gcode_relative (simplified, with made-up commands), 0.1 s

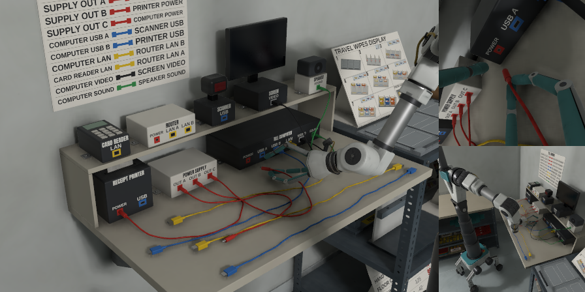R 498 -506 877, 88 -24 -41, -40 10 -91, 26, tips 0 -45 199, 5 3 200, -6 3 200. Base. Camera 107 860 1621, 35 -84 -42, -93 -38 -1

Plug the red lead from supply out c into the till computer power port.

G91 G1 X-1.2 Y0.7 Z1.2 A-0.4 B-2.9 C0.0 S25.0
